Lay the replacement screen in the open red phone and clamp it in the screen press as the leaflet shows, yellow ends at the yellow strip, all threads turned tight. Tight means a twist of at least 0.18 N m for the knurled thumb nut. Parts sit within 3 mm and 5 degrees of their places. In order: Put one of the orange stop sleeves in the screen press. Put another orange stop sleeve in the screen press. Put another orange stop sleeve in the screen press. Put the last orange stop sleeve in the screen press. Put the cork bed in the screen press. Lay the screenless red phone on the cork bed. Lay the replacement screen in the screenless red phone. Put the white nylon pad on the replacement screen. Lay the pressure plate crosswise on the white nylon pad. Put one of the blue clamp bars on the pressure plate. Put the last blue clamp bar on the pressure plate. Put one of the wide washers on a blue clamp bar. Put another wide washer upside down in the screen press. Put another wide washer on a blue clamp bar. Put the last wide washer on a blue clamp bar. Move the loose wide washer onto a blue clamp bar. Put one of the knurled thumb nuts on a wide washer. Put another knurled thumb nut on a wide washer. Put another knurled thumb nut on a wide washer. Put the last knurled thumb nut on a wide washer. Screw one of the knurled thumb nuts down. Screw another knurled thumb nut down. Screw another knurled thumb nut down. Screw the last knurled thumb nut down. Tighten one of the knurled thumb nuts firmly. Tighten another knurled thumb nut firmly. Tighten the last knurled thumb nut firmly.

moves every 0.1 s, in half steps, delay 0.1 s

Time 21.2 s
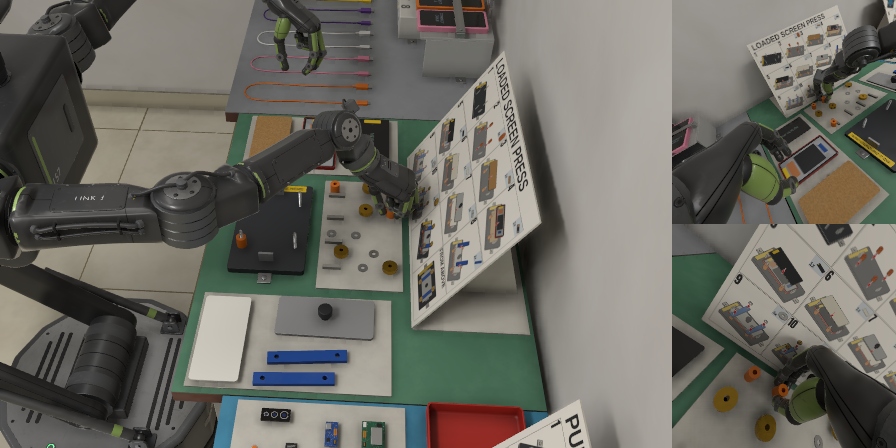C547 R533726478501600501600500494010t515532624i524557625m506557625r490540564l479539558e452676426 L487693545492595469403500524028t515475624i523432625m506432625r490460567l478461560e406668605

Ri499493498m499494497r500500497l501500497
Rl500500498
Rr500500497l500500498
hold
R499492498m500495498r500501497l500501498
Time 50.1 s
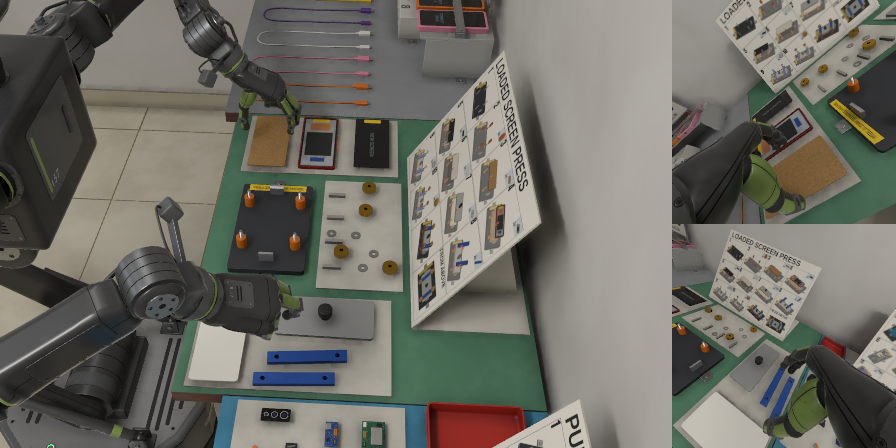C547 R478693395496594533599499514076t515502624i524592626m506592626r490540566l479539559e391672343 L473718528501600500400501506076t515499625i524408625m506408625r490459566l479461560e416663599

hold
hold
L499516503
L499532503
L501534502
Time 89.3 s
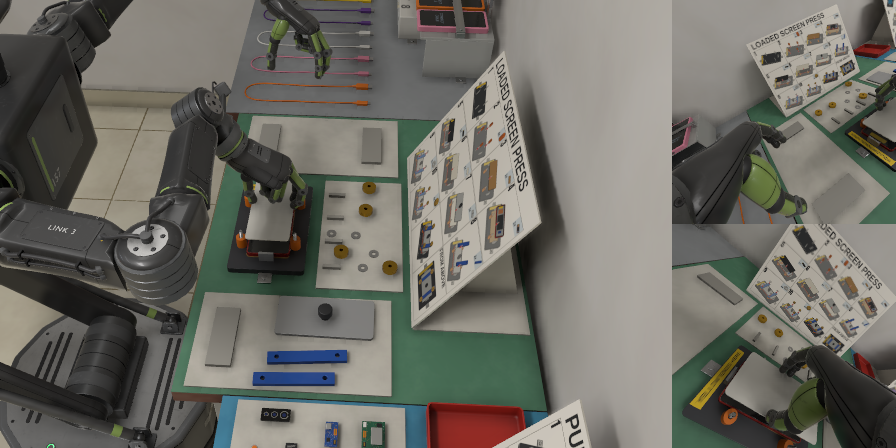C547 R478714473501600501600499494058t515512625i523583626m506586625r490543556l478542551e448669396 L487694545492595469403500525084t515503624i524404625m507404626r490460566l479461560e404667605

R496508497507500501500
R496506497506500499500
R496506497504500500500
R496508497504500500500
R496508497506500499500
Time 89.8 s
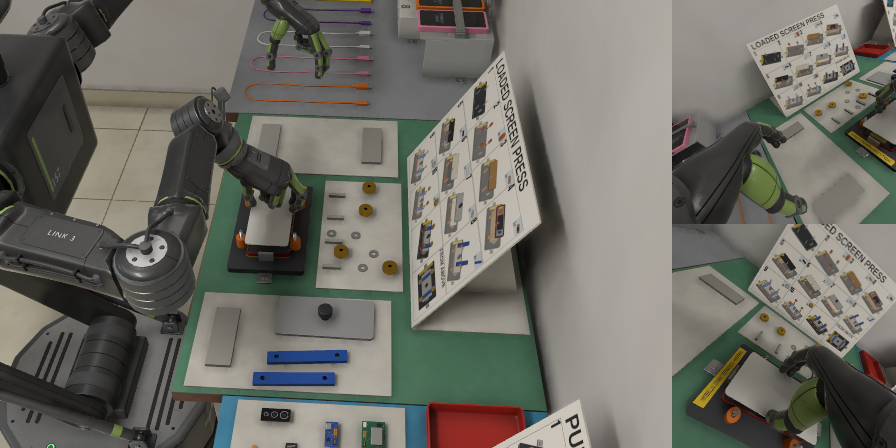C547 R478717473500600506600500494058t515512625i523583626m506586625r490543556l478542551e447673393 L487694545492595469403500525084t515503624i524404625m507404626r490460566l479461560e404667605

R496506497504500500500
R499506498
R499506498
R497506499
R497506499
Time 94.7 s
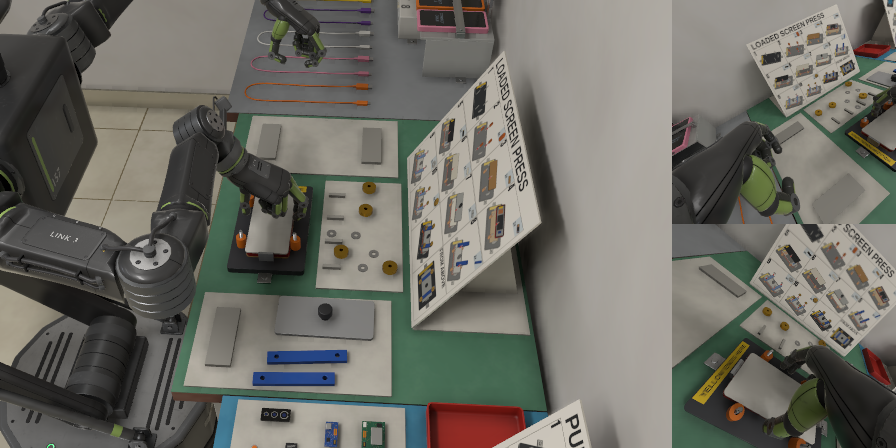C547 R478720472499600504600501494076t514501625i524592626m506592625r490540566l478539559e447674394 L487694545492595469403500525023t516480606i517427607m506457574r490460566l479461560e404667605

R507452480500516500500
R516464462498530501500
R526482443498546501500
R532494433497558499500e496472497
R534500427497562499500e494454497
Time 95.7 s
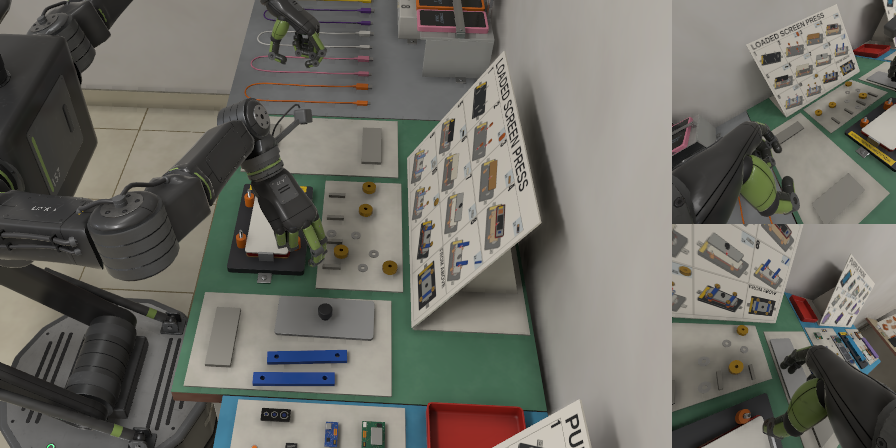C547 R492712443502600501560500420076t515501625i524592626m506592625r490540566l479539560e444654393 L487694545492595469403500525022t516479606i517427607m506457574r490460566l479461560e404667605

R534500427496560500500e500478521
R534500427496560500500e505492522
R533502430497560499500e509512518
R528514437497552499500e513524516
R519534456498536501500
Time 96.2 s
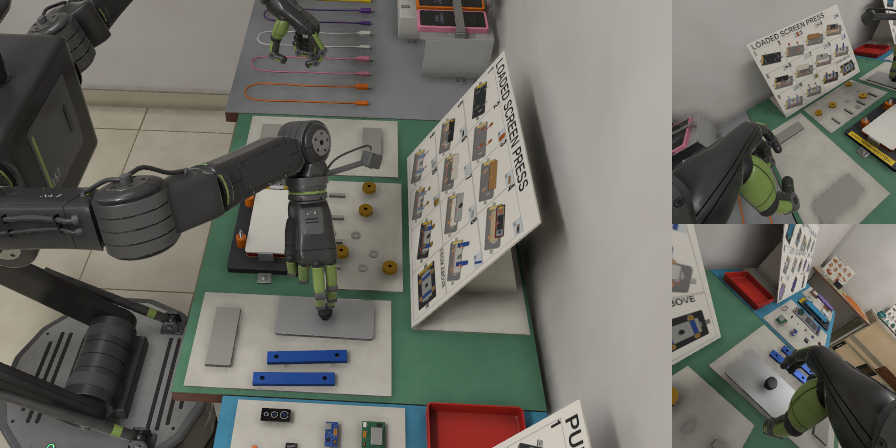C547 R502713423501600499506499400076t515501625i524592626m506592625r490540566l479539560e445650398 L487694545492595469403500525022t516479606i517427607m506457574r490460566l479461560e404667605

R510538476500520500500
R502522490499508498500
R498504496
hold
hold
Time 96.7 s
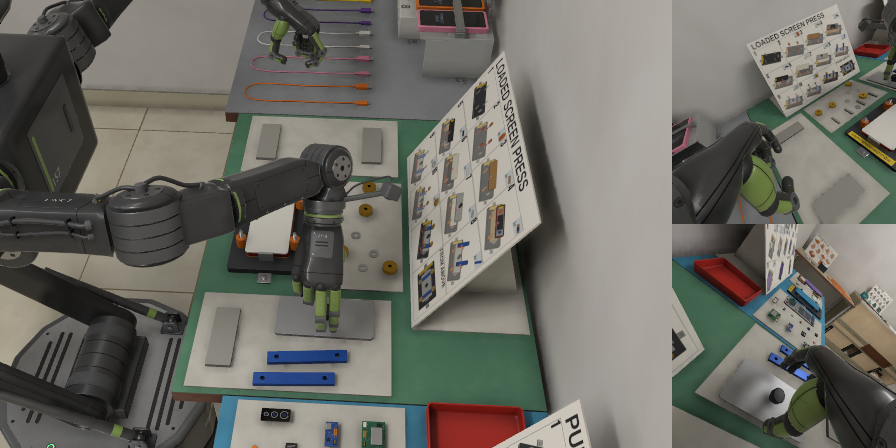C547 R504719419501600498492498400076t515501625i524592626m506592625r490540566l479539560e447656399 L487694545492595469403500525022t516479606i517427607m506457574r490460566l479461560e404667605

hold
R499516498
R501532497
R499534498
R499524498
R499512498
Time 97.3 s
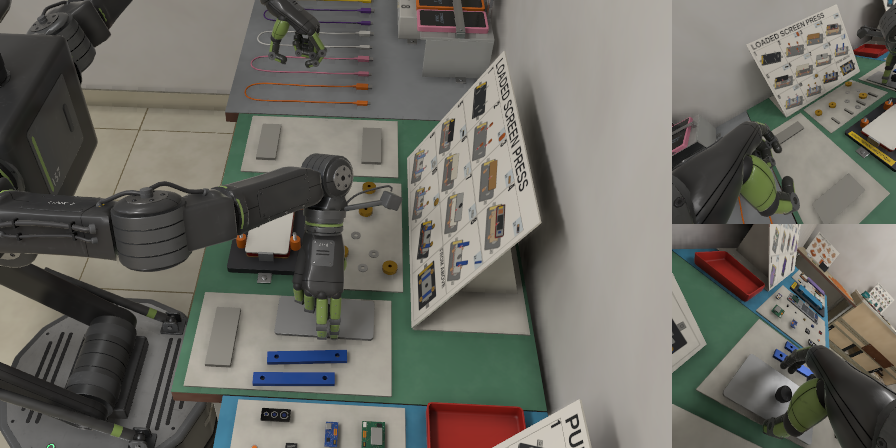C547 R505725419501600498493498400076t515501625i524592626m506592625r490540566l479539560e448659400 L487694545492595469403500525022t516479606i517427607m506457574r490460566l479461560e404667605

hold
R497498499
hold
Rt500505500i500497500m500494500
Rt500511500i500491500m500488500
Ri500491500m500488500
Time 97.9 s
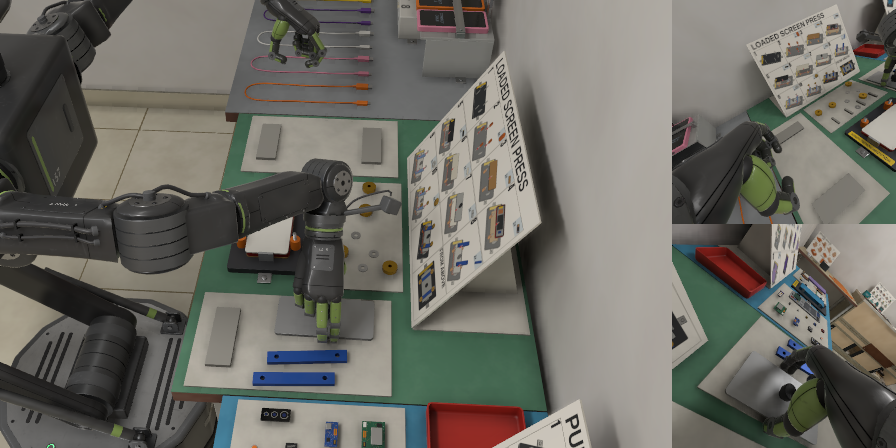C547 R505727419501600498493498400070t515504625i524589626m506588626r490540566l479539560e448660400 L487694545492595469403500525022t516479606i517427607m506457574r490460566l479461560e404667605

Rt501502500i499502500m500499500
Rt501505500i499503500m500500499r500501498l500500498
Rt501505500i499503500m500499499r500500497
Rt501509500i500496500m500495499l500500497
Rt501510500i500495500r500500497
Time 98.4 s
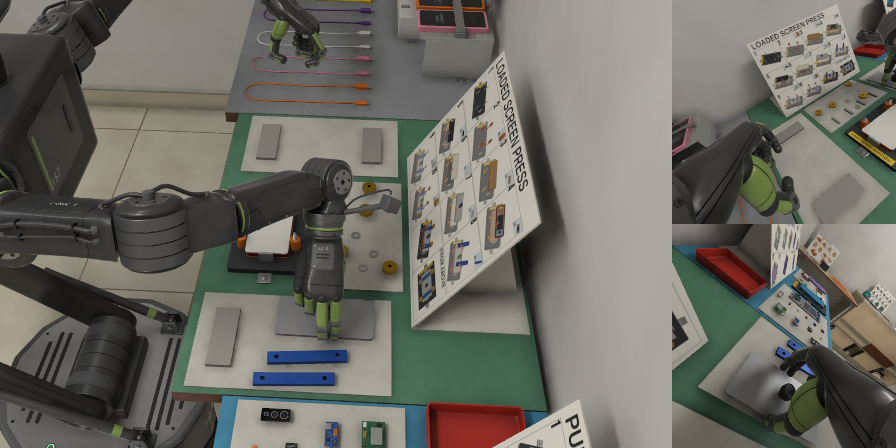C547 R505726419501600498493498400065t515507624i523588626m506586625r490540564l479539558e448660400 L487694545492595469403500525022t516479606i517427607m506457574r490460566l479461560e404667605

Rt501511500m500493500l500500498
Rt501510500i500496500r500500497l500500498
Rt501509500m500493499r500501498l500501498
Rt501510499i500497499r499501498l501501498
Rt501511499i500497500m500492499r499501498l500501498
Rt501513499m500491499l500501498
Rt501514499i500496500m500490498r500501498
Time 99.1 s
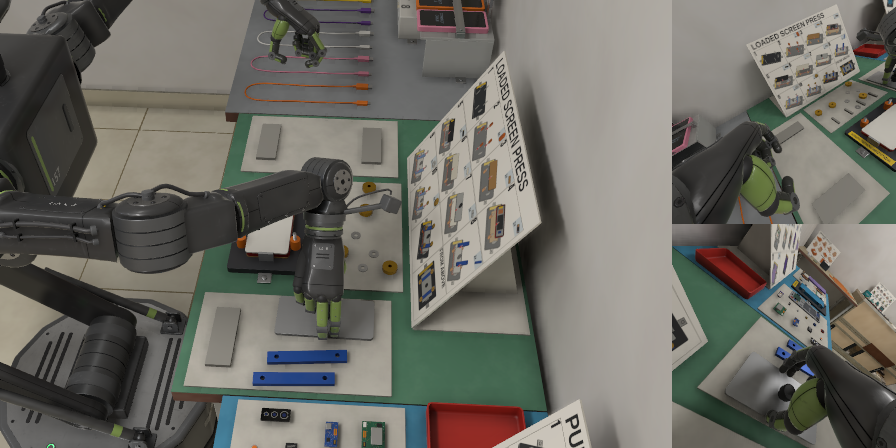C547 R505726419501600498493498400058t515512625i523583626m506586626r490541559l478541554e448660400 L487694545492595469403500525022t516479606i517427607m506457574r490460566l479461560e404667605

Rt501515498l500501498
Rt501516498i500495499r500501498
hold
R498498496
R498472496
R496442502500498500500
R487428523500482500500
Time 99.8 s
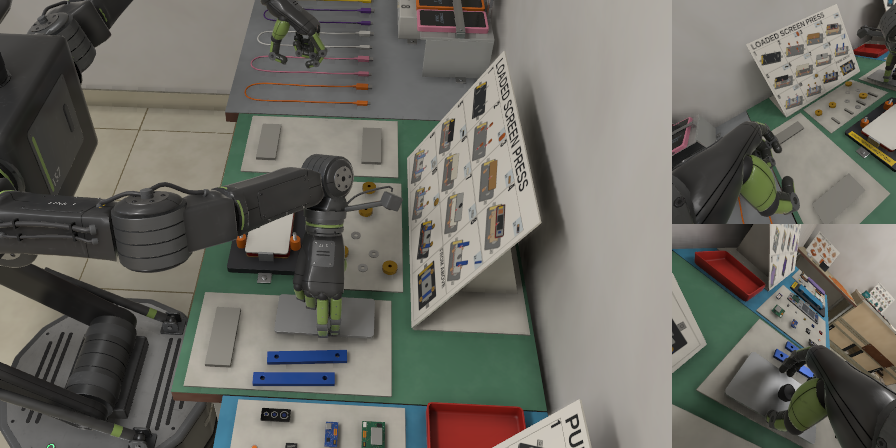C547 R505721419501600498493498400058t515512625i524583625m507586625r490542556l478542551e447657399 L487695545492595469403500525022t516479606i517427607m506457574r490460566l479461560e404667605

R475432543500464500500
R468456555500452500500
R467484561500446500500
R466496564501442502500
R466496564503442501500
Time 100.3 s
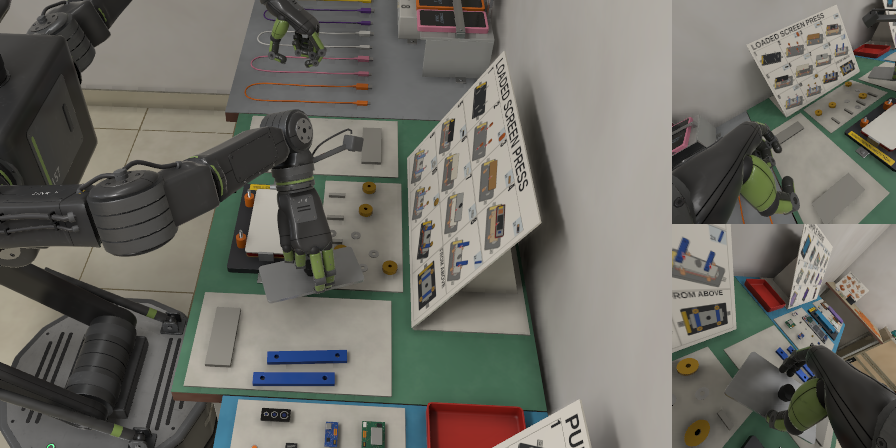C547 R498712433501600498532498405058t515512625i524583625m507586625r490542556l478542551e444648398 L487694545492595469403500525022t516479606i517427607m506457574r490460566l479461560e404667605

R464496565502444499500
R463498563500444500500
R464496565501444502500
R466496564503444501500
R466498564503444501500
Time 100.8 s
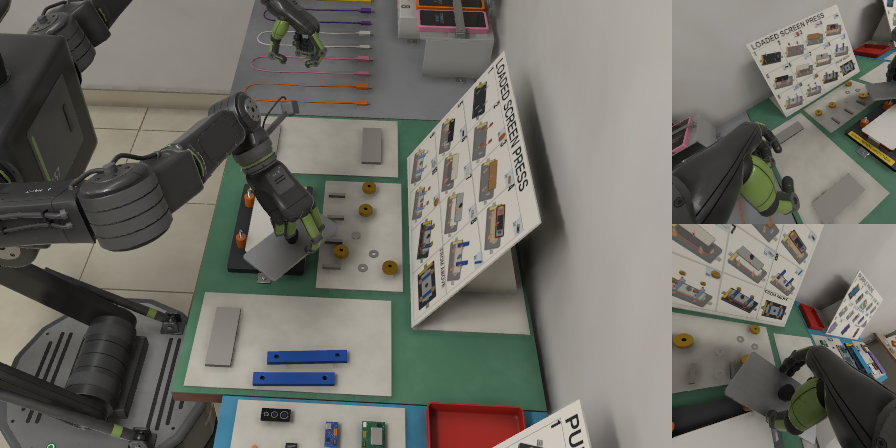C547 R489711451502600499577498437058t515512625i524583625m507586625r490542556l478542551e443645397 L487694545492595469403500525022t516479606i517427607m506457574r490460566l479461560e404667605

R466496564501444502500
R464496565500444500500
R467498561502448499500e500496509
R472504549503456501500e501500506
R479506534503468501500
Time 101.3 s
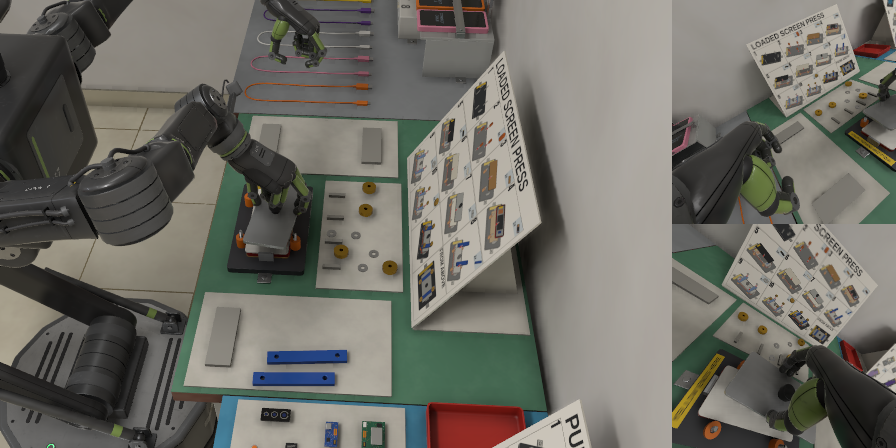C547 R479712470501600500599499487058t515512625i524583625m507586625r490542556l478542551e443644399 L487695545492595469403500525022t516479606i517427607m506457574r490460566l479461560e404667605

R488504516501484502500
R495500503500496500500
hold
R499496498
R499496498
R497502499
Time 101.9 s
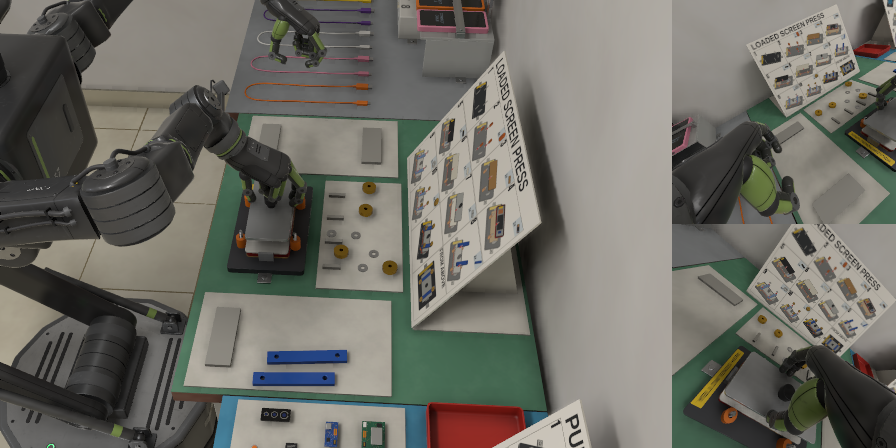C547 R478713473501600501600499494058t515512625i524583625m507586625r490542556l478542551e443645399 L487694545492595469403500525022t516479606i517427607m506457574r490460566l479461560e404667605

R496506497502500499500
R496508497
R496508497503502501500
R497508499
R497506499502500499500
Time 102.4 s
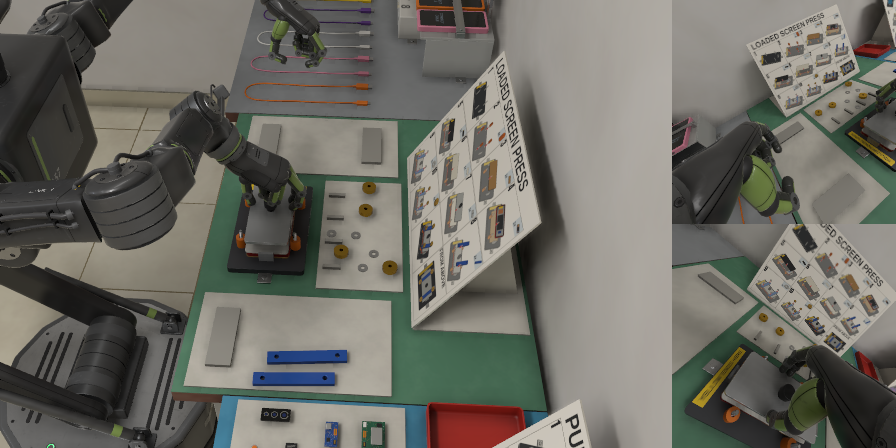C547 R478716473501600502600499494058t515512625i524583625m507586625r490542556l478542551e444646399 L487694545492595469403500525022t516479606i517427607m506457574r490460566l479461560e404667605

R497506499
R496508497502502499500
R497506499
R499504498
R499504498
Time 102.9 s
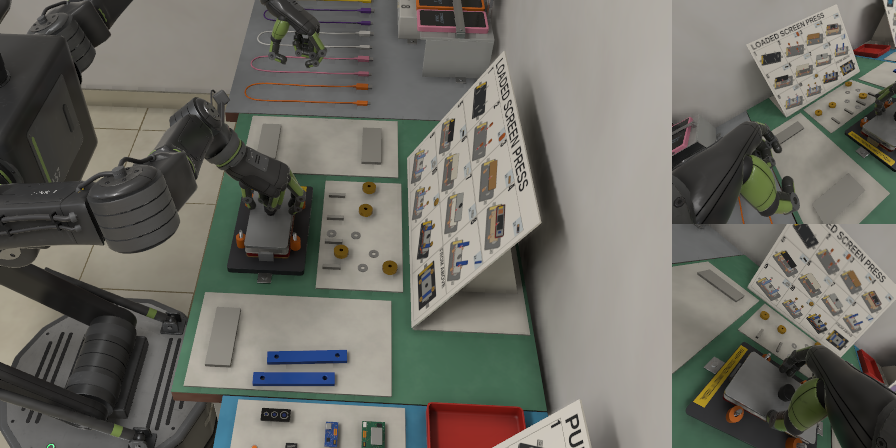C547 R478718473501600503600499493058t515512625i524583625m507586625r490542556l478542551e444648399 L487694545492595469403500525022t516479606i517427607m506457574r490460566l479461560e404667605

R498506496
hold
R497500495
R497498495497500499500
R498500496496500500500
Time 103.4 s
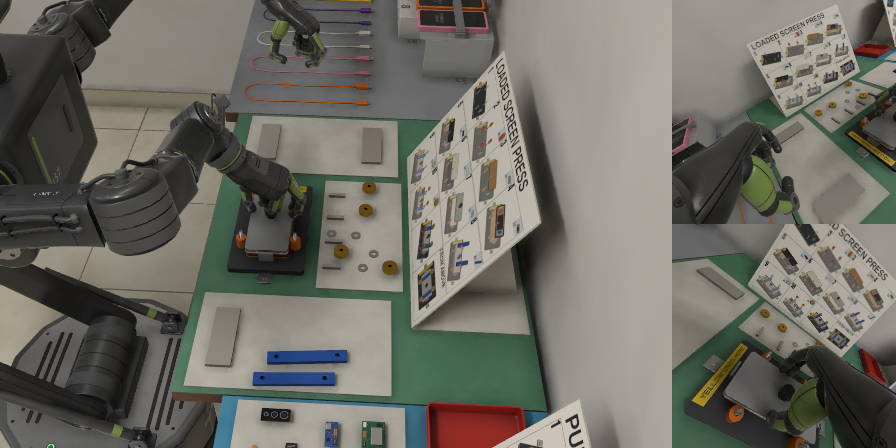C547 R477720472501600503600499493058t515512625i524583625m507586625r490542556l478542551e445649399 L487694545492595469403500525022t516479606i517427607m506457574r490460566l479461560e404667605

R497500499496500500500
R497500499496500500500
hold
R499498498
hold
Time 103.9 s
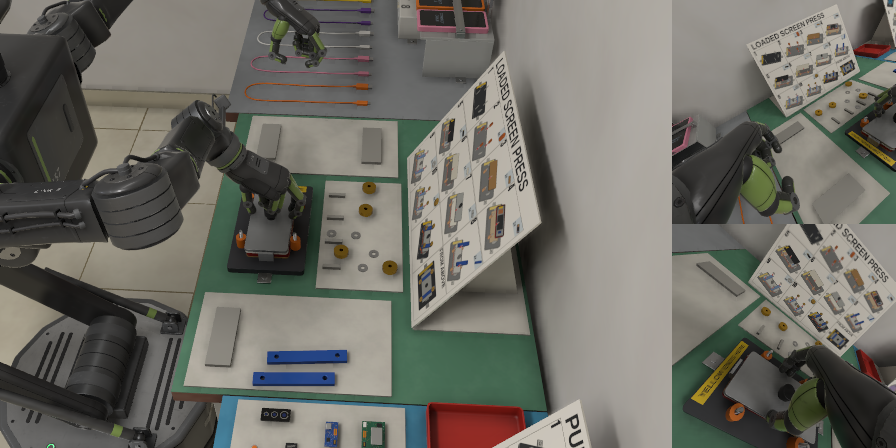C547 R478721472501600500600499493058t515512625i524583625m507586625r490542556l478542551e445649400 L487694545492595469403500525022t516479606i517427607m506457574r490460566l479461560e404667605

hold
Ri499495500r500501499
Rt501510499i499499500m499494499r500500501l501499501
Rt500498500i500505500m499501499r500499504l501498505
Rt500490500i500508500m500506500r500499506
Rt500488500i500508500m500507500r500499505
Ri500505500r500500502l500500502
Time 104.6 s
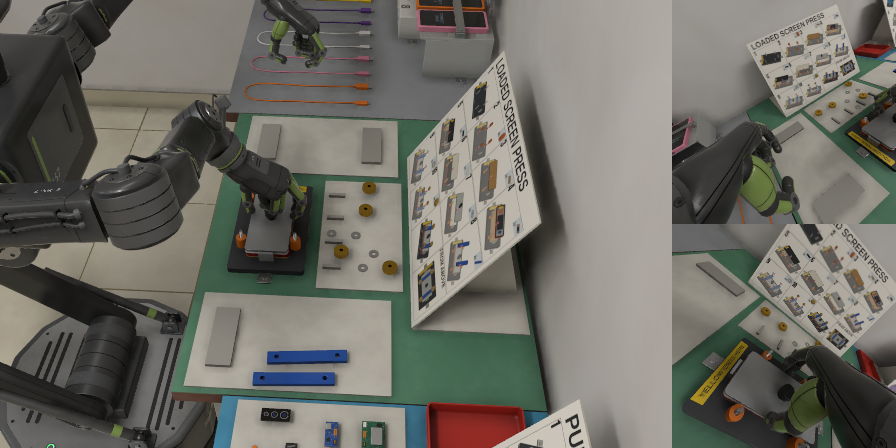C547 R478720472501600500600499493068t515507625i524589625m506589625r490541561l479540556e445649400 L487694545492595469403500525022t516479606i517427607m506457574r490460566l479461560e404667605

Rt500497500m500502500r500500502l500500502
Rr500500502
Rr500500502l500500502
Rr500500502
hold
Rr500499501l501499501
R497496499r500499501
R497484499
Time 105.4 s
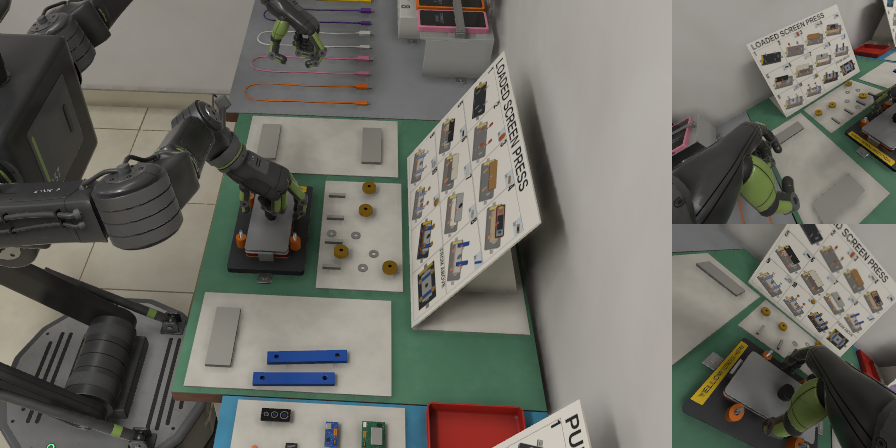C547 R478720472501600500600499493076t515501625i524592625m506593625r490541566l479539560e445649400 L487694545492595469403500525022t516479606i517427607m506457574r490460566l479461560e404667605

R499470498
R499462498
R499464498
R499476498
hold
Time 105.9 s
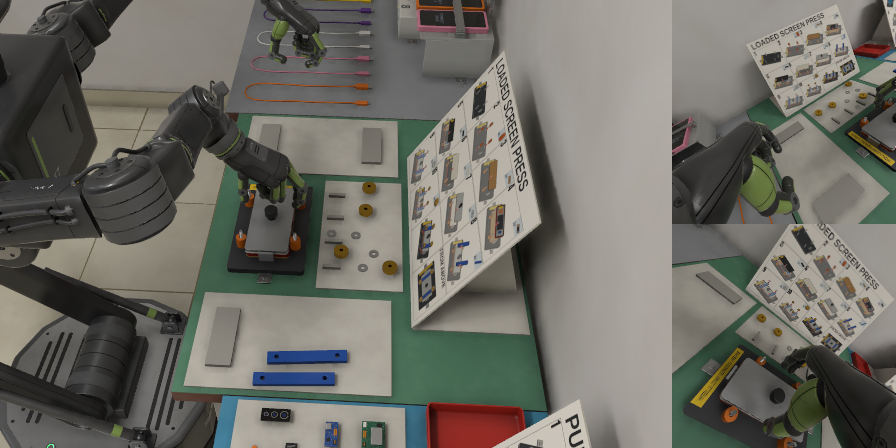C547 R477713472501600500600499493076t515501625i524592625m506593625r490540566l479539560e443645400 L487694545492595469403500525022t516479606i517427607m506457574r490460566l479461560e404667605

hold
hold
R505500472500516500500t500510500i500488500m500488500
R511498444500532500500
R515498422500544500500t500510500i500489500m500488500
R520498410500552500500t500509500i500488500m500488500
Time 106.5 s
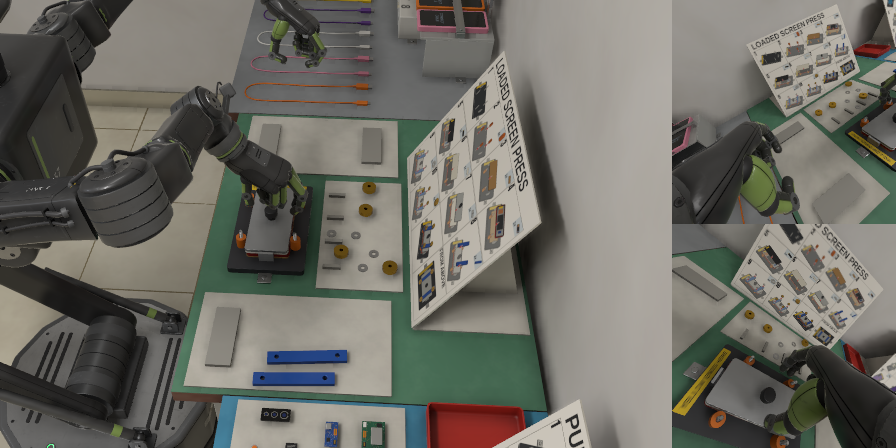C547 R479713467501600500598499481060t515508625i524583626m506584625r490540566l479539560e442645397 L487694545492595469403500525022t516479606i517427607m506457574r490460566l479461560e404667605

R521498405500556500500t500509500i500488500m500488500
R521500405500556500500t500509500i500495500m500495500e487498471
R521500405500556500500i500498500m500498500
R521498405499556498500t500504499i500496499m500496499r500500499l500500499
R521498405499556498500t500504500i500497500m500497500r499500500l500501500
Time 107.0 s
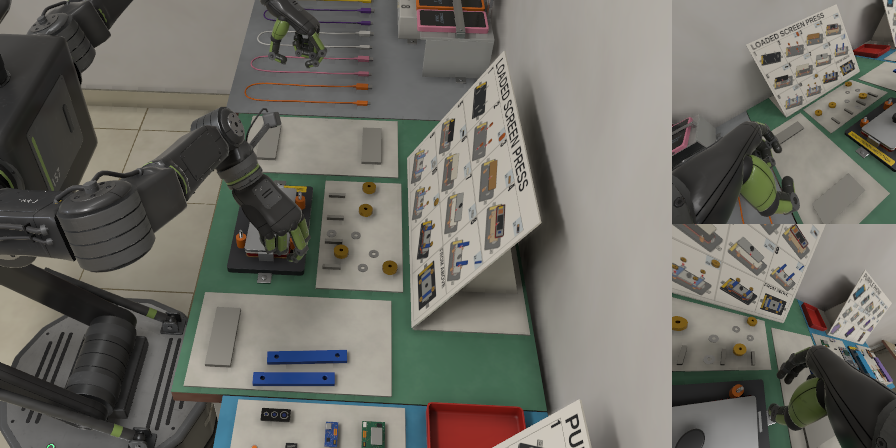C547 R485713441501600500576500435036t515521625i524571626m506572625r490540566l479539560e439645388 L487694545492595469403500525022t516479606i517427607m506457574r490460566l479461560e404667605

R521498405500556500500t500506498i500497499m500497499r500500499
R521498405500556500500t501513497i499495499m500495498r500500498l500500498
R521500405498556501500t500502500i500499500m500499500r501500500l500499500
R521502407498554501500t500504500i500498500m500498500r500500499l500500499
R519508413499550498500t499494502i501503501m500503502r500500502l500500501
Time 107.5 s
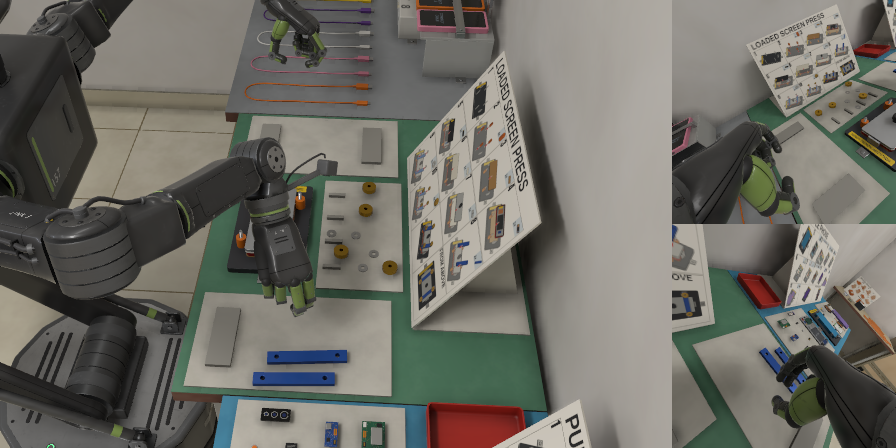C547 R492713415501600500530500405019t516531623i523565625m506565624r490540564l479539558e436648381 L487694545492595469403500525022t516479606i517427607m506457574r490460566l479461560e404667605

R512526437499536498500m500502501
R506540465500520500500
R501526486i500501500m500501500
hold
R497498499
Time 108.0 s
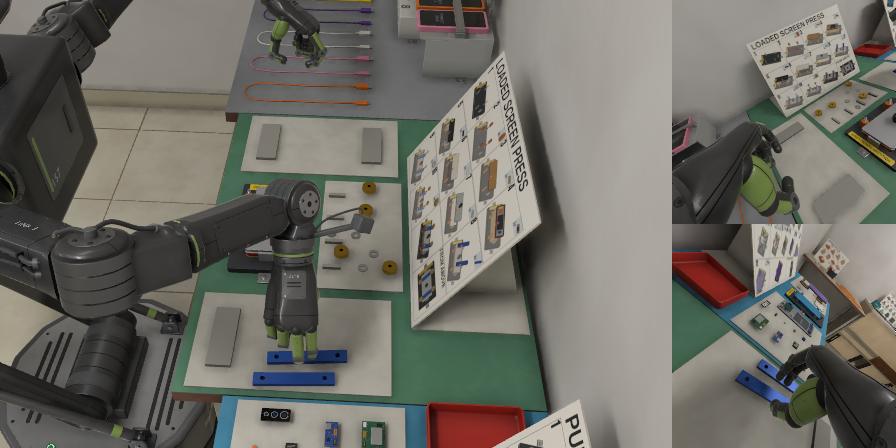C547 R495719400501600500502500400027t515526625i524568625m506568625r490540566l478539559e437653379 L487694545492595469403500525022t516479606i517427607m506457574r490460566l479461560e404667605

hold
R499502498
R500516500
R500532500
R499534498
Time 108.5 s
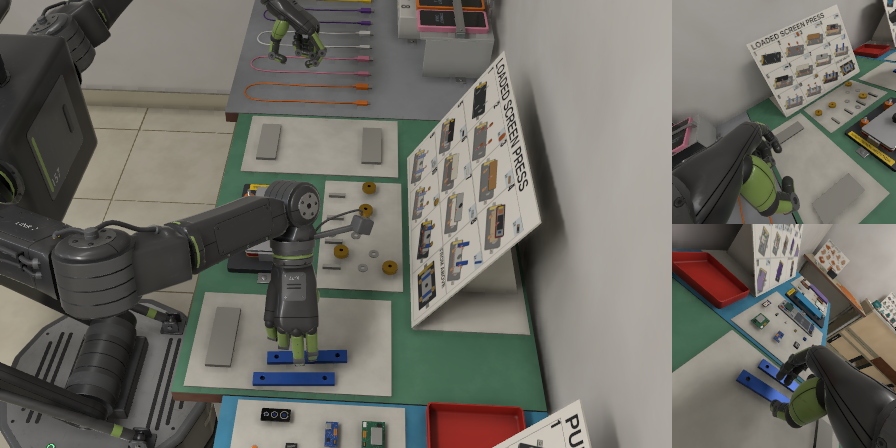C547 R495721400501600500502500400028t515526625i524568625m506568625r490540566l478539559e437654379 L487694545492595469403500525022t516479606i517427607m506457574r490460566l479461560e404667605

R499524498499502498500
R499512498
hold
hold
Rt500506500i500495500m500495500
hold
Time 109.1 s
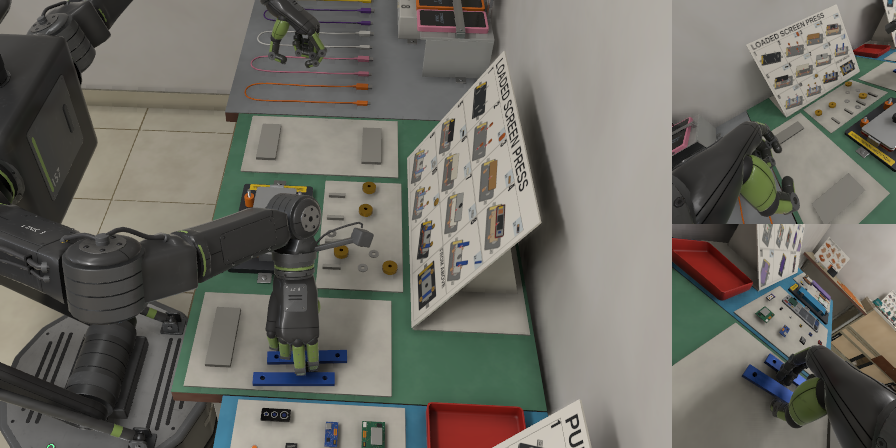C547 R496727400501600499502499400028t515526625i524568625m506568625r490540566l478539559e438657379 L487694545492595469403500525022t516479606i517427607m506457574r490460566l479461560e404667605

Rt500506500i500495500m500495500
Rt500505500i500495500m500495500
Rt500501500i500495500m500499500
Rt501506498i499497499m500497498r500500499
Rt501512496i499496498m500495497r500500497l501500498
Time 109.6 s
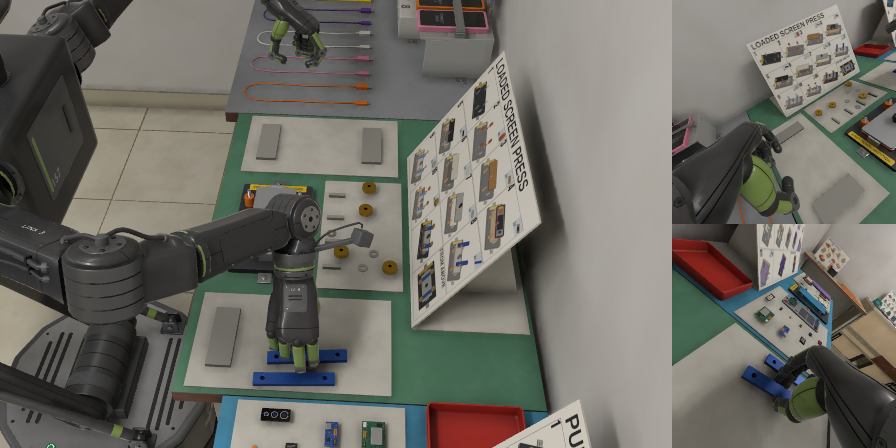C547 R496727400501600499502499400017t515531625i524562626m507563626r490540566l478539559e438657379 L487694545492595469403500525022t516479606i517427607m506457574r490460566l479461560e404667605

Rt502518494i498494497m499493497
Rt502516495r500500497l501501497
Ri499493498r500500497
Rt501507498i500496499m500496499r500500497l500500498
Rt500501500i501501501m500498500r500500497l500500498
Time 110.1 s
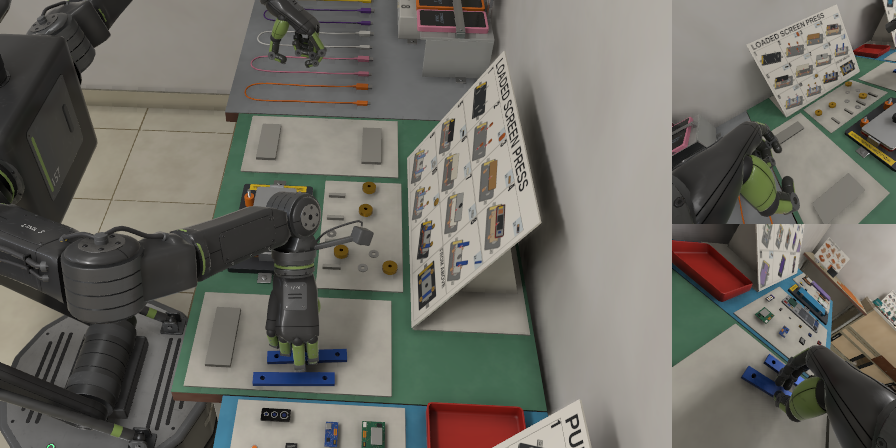C547 R496726400502600499502499400006t516539623i523558624m506560624r490540562l479540556e438657379 L487694545492595469403500525022t516479606i517427607m506457574r490460566l479461560e404667605

Rt500503499i500500501r500501498
hold
Rt500506498i500499500m500497499r500501499l500501499
Rt501507498i500499499r499501499
Rt501508497m500496498r499501498l500501498
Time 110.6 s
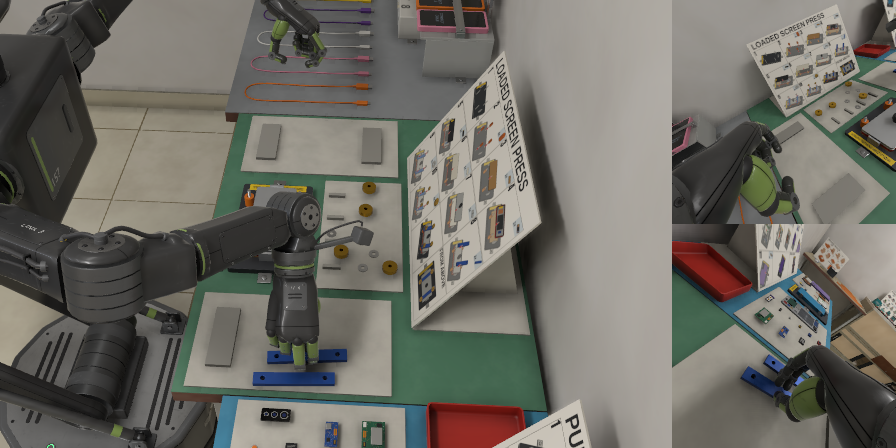C547 R496726400502600499501499400006t516538623i523557624m506560625r490541559l479540554e438657379 L487694545492595469403500525022t516479606i517427607m506457574r490460566l479461560e404667605

Rt501509497i500498499
Rt501510496m500495498r500501498l500501498
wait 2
R499470498e494478501
R497436504 Le496492500
R491422534
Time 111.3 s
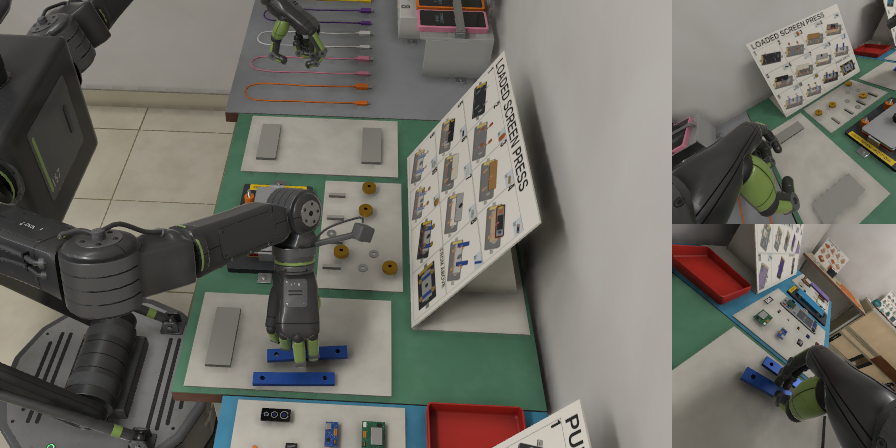C547 R496722400502600499502499400006t515539622i523558624m506561625r490542557l478542551e438655379 L487695545492595469403500525022t516479606i517427607m506457574r490460566l479461560e404667605

R483432570500502500500e509454543
R478460598500504500500e520456567
R476486615500504500500e525466584
R475498618500504500500e526478591
R474496621500504500500e524490591
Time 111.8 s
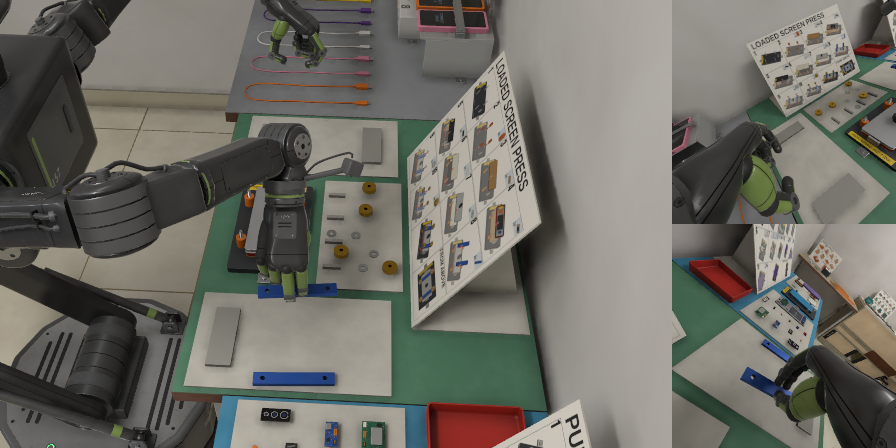C547 R491711425502600499499499400006t515539622i523558624m506561625r490542557l478542551e441644393 L487695545492595469403500525022t516479606i517427607m506457574r490460566l479461560e404666605

R473498619e522502592
R473498619501502502500e518510593
R473496619502504499500t501509497i499497499r500501499e515516596
R474498621502504499500e519546590
R475500618e512552591
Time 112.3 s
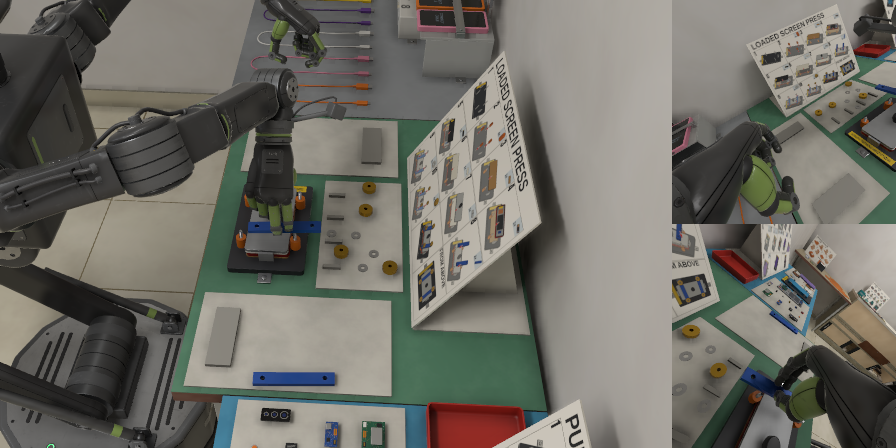C547 R484710459502600499496499400006t515539622i523558624m506561625r490543556l478542551e446644419 L487694545492595469403500525022t516479606i517427607m506457574r490460566l479461560e404666605

R475502611500502500500e496530602
R479508588502502499500
R484518559502502499500
R492514527
hold
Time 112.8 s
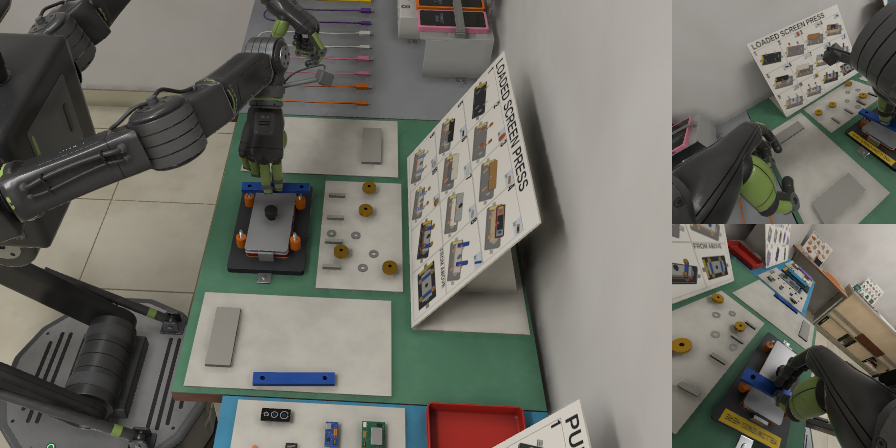C547 R479714483501600499493499400005t515539623i523558624m506561625r490543556l478542551e446654443 L487694545492595469403500525022t516479606i517427607m506457574r490460566l479461560e404665605

hold
hold
hold
R495498498500506500500
R493502499500512500500
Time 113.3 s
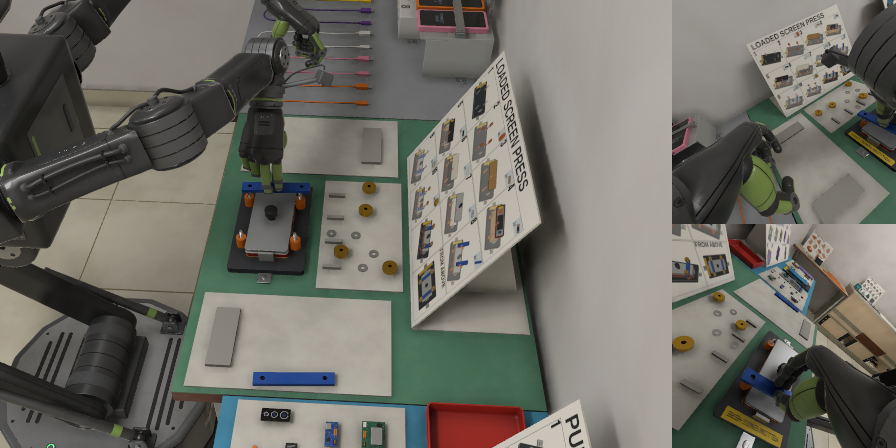C547 R479714483501600499493499400005t515539623i523558624m506561625r490543556l478542551e446654443 L487694545492595469403500525022t516479606i517427607m506457574r490460566l479461560e404665605

hold
R496502497e497496506
R496502497
R496502497
R498502496
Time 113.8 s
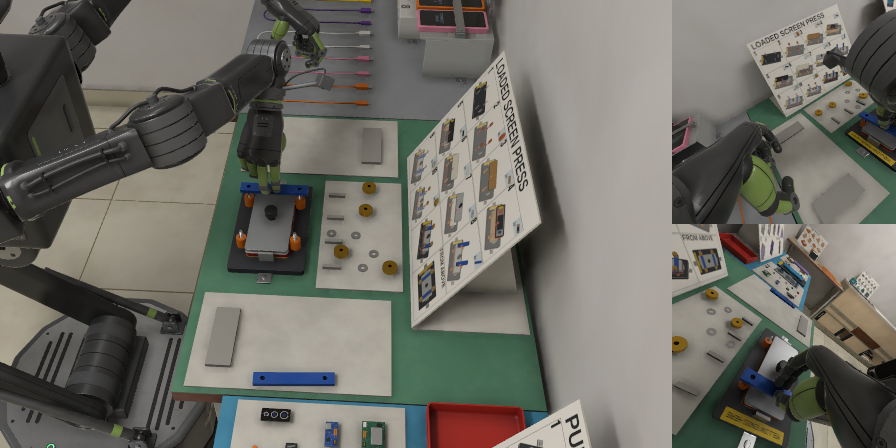C547 R478715483501600499488499401005t515539623i523558624m506561625r490543556l478542551e446654443 L487694545492595469403500525022t516479606i517427607m506457574r490460566l479461560e404666605

R499504498
R499506498
R496508497e504516500
R496506497
R499506498
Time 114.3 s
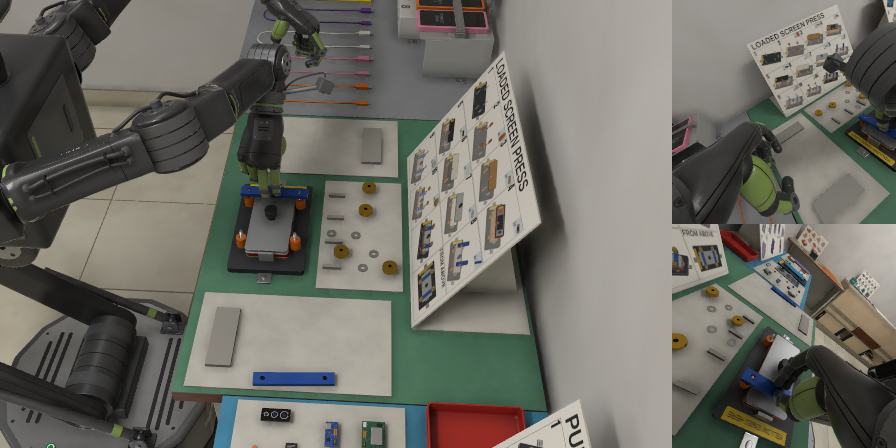C547 R478717483501600499488499401005t515539623i523558624m506561625r490543556l478542551e447656443 L487694545492595469403500525022t516479606i517427607m506457574r490460566l479461560e404666605

R499508498
R497508499
hold
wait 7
Rt501507498i500498500m500495498
Rt500499500i500503501m500500499r500498503l500499501
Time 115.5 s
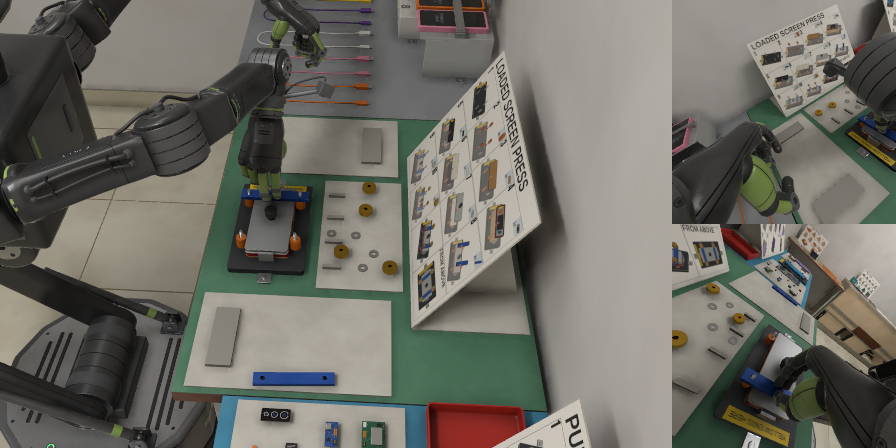C547 R478719483501600499488499401005t515539623i523558624m506561625r490543556l478542551e447658443 L487694545492595469403500525022t516479606i517427607m506457574r490460566l479461560e404666605

Rt500490501i501509501m500506500r500497506l500499504
Rt500487501i501511501m500508500r500498509l501498505
Rt500488502i501509501m500507501
Ri500503501r500500504l500500502
Ri500501500l500500502
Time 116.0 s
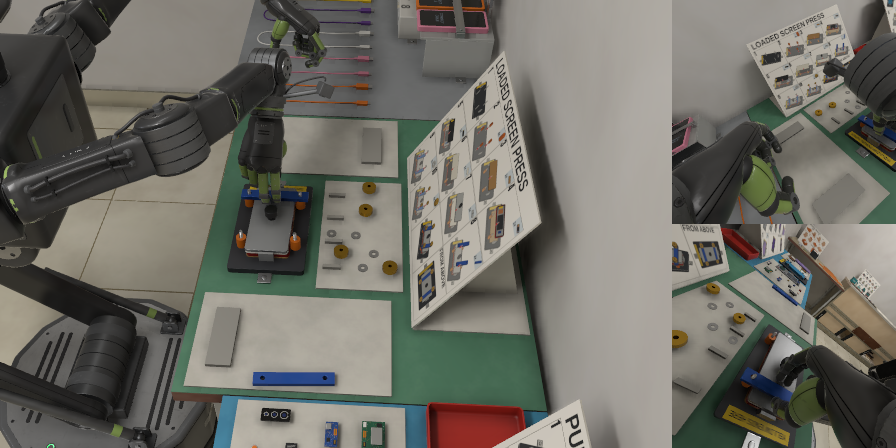C547 R478719483501600499488499401025t515527624i524568625m506568625r490540564l479540556e447658443 L487694545492595469403500525022t516479606i517427607m506457574r490460566l479461560e404666605

hold
hold
Rl500500501
R498486496
R498466496
R499460482e494468489
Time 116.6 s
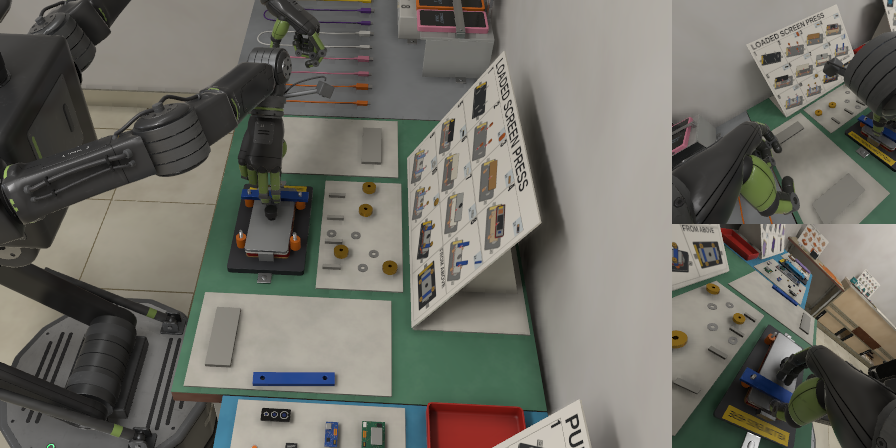C547 R478718483501600499488499401029t515525625i524569625m506569625r490540566l478540559e447657443 L487694545492595469403500525022t516479606i517427607m506457574r490460566l479461560e404666605

R503470455l501499501e502468465
R508482421501498502500e512482425
R511492394501496502500e514492399
R514500379500496500500e500472398
R513502375500496500500e481442413
